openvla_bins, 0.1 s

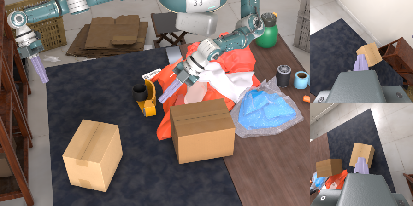R -396 -85 1684, 36 90 25, -89 25 39, 0. L 27 -14 1575, -64 69 34, -72 -70 7, 0. Camera 1539, -6 -73 -68

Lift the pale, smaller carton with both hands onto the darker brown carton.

128 133 133 128 128 128 0 128 133 133 128 128 128 0
